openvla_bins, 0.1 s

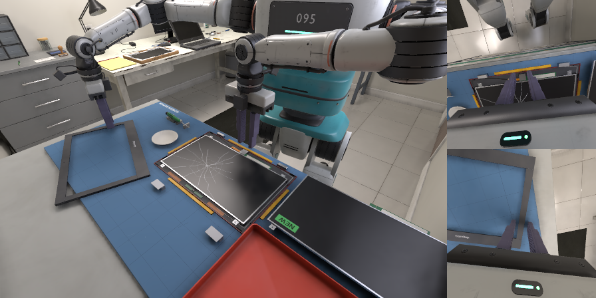R -418 -98 824, 2 79 61, -43 -55 72, 32. L 70 -25 673, 2 79 61, 73 41 -56, 30. Base. Camera 443, -2 -79 -61

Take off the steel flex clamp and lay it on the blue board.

136 123 120 124 129 125 0 128 128 128 128 128 128 60 128 128 128
